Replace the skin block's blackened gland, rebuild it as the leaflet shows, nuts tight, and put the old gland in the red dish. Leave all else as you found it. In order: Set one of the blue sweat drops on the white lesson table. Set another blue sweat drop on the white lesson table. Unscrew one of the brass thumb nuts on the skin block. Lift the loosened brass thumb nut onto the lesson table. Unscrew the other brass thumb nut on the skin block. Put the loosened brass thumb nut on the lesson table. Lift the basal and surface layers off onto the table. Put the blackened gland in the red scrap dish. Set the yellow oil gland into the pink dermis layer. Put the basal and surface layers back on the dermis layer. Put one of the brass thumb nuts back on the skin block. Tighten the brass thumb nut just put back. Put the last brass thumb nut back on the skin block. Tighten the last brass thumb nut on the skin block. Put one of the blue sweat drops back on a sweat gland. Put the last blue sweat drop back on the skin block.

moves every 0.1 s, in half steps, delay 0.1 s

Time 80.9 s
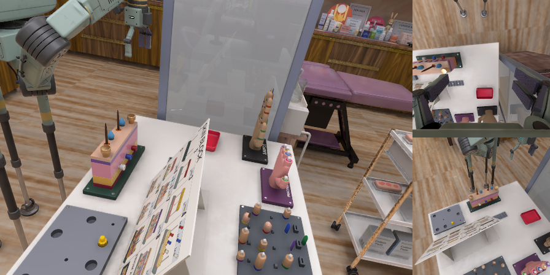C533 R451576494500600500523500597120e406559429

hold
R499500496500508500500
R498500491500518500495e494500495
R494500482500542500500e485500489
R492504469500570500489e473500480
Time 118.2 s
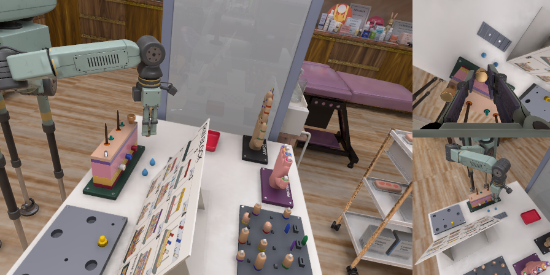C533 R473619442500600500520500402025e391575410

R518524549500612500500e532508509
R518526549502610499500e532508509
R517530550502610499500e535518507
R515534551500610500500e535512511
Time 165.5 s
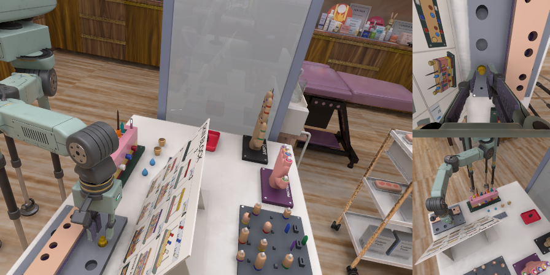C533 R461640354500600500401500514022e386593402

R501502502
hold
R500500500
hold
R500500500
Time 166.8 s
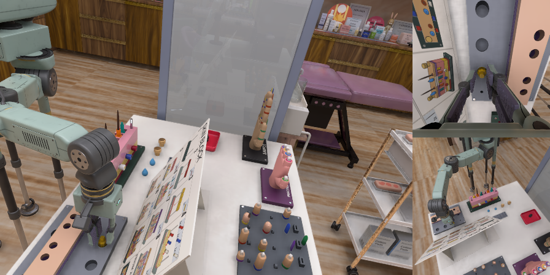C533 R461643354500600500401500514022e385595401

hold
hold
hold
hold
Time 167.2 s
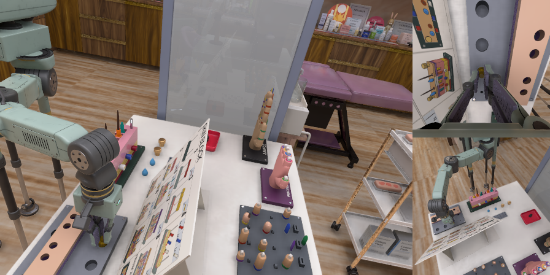C533 R461643354500600500401500514009e385595401

R500498500
R500492500
R501482502
R499468506
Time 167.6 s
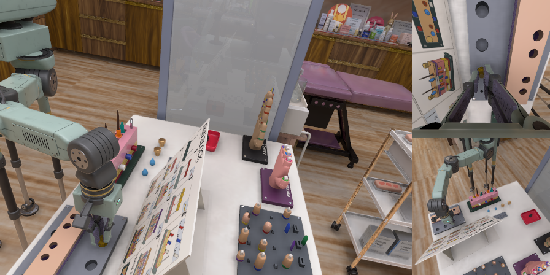C533 R461642354500600500401500514009e385594402

R497458510
R491452532
R489448555
R489448580500498500500
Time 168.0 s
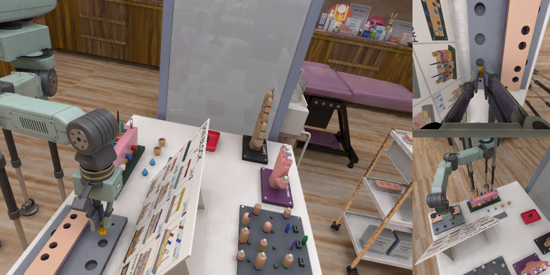C533 R460632361501600500401501514009e381589402

R490452594
R493458602501498502500e466478500
R498462606
R502466608503498500500
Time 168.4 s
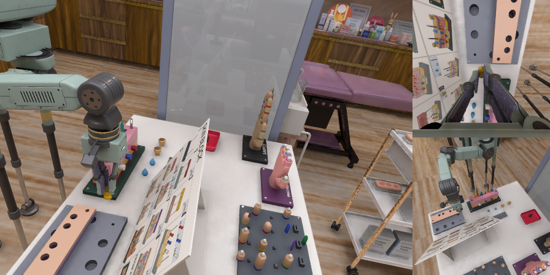C533 R459622382500600499401500512009e373583402

R504468606503496500500
R506470610
R505474611
R498478608503498500500
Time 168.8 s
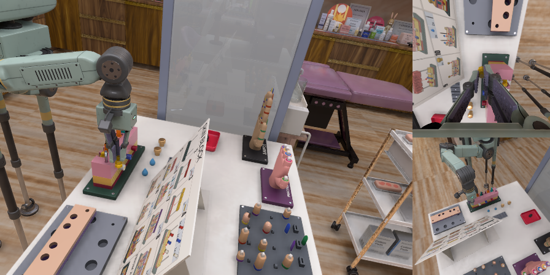C533 R459616404500600499401500511009e372577404

R491484609
R473494599501498502500
R460502587501498502500
R455508563e468502496
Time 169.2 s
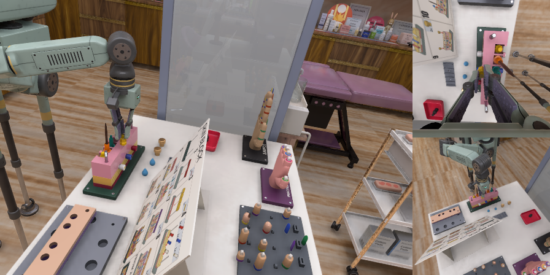C533 R454614426500600499400500509009e369573406

R457510539
R471510519
R486506508
hold
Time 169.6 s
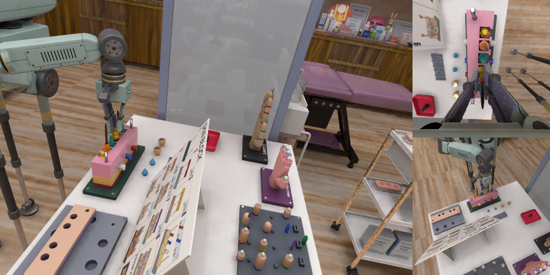C533 R448616431500600499400500509009e364574405

hold
hold
R500504500
R500506500
R502510499
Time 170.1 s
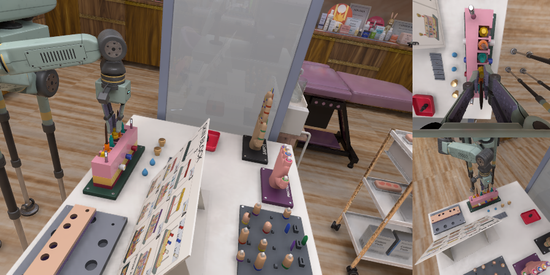C533 R448616431500600500400500509009e364575405

R502516499
R501520502
R500522500
R500524500
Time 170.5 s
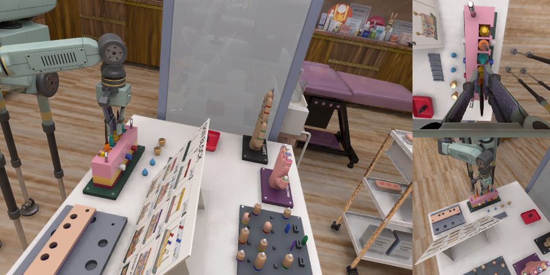C533 R448620431500600500400500509009e364576404

R500522500
R500516500
R500510500
hold
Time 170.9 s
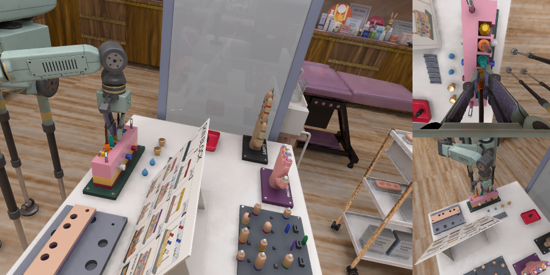C533 R448624431500600500400500509009e363578404

R500502500
hold
hold
hold
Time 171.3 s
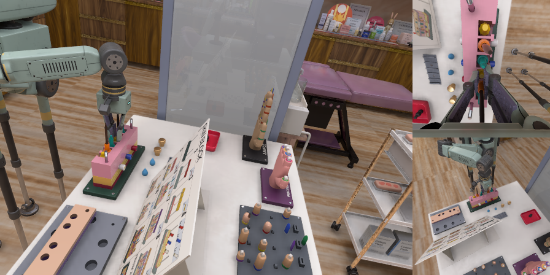C533 R448624431500600500400500509009e363578404

hold
hold
hold
hold
